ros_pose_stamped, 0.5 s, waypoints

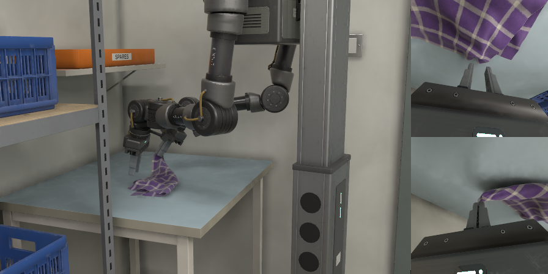R 512 -30 855, 50 23 -84, -80 49 -34, 2. L 459 190 844, 23 -1 -97, -33 94 -9, 26. Base. Camera -532 1389 1236, 50 -85 -18, -86 -51 -1
right_pose: {position: {x: 0.5118, y: -0.0301, z: 0.8553}, orientation: {x: -0.506, y: 0.814, z: -0.036, w: 0.283}}
right_gripper: {position: 0.0018}
left_pose: {position: {x: 0.4593, y: 0.1902, z: 0.8438}, orientation: {x: -0.173, y: 0.978, z: -0.027, w: 0.112}}
left_gripper: {position: 0.0260}
base: {forward: 0.0000, left: 0.0000, turn_left: 0.000}

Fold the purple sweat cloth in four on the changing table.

right_pose: {position: {x: 0.5118, y: -0.0300, z: 0.8552}, orientation: {x: -0.506, y: 0.814, z: -0.035, w: 0.283}}
right_gripper: {position: 0.0008}
left_pose: {position: {x: 0.4706, y: 0.1915, z: 0.8147}, orientation: {x: -0.050, y: 0.992, z: -0.006, w: 0.113}}
base: {forward: 0.0001, left: 0.0000, turn_left: 0.000}
